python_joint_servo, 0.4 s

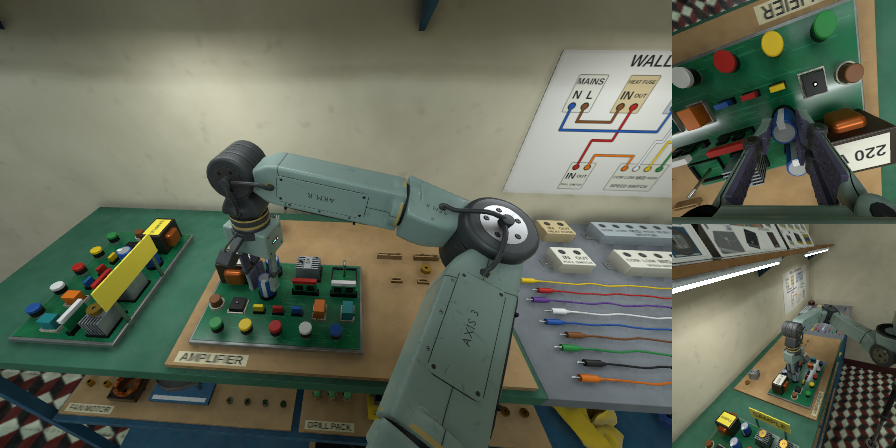R joints 35 101 -75 117 -73 98 -78, 601 174 73, 0 0 -100, 30 95 0, 28. Torso joints 583. Base. Head 4 38. Camera 242 6 505, 79 5 -62, 7 -100 0
arm.servo_j([0.615, 1.756, -1.306, 2.043, -1.282, 1.717, -1.365])
arm.gripper.move(0.028)
torso.move(0.583)
base.move(0.000, 0.000, 0.000)
head.move(0.068, 0.663)

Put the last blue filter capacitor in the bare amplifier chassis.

arm.servo_j([0.616, 1.740, -1.330, 2.052, -1.305, 1.701, -1.364])
arm.gripper.move(0.018)
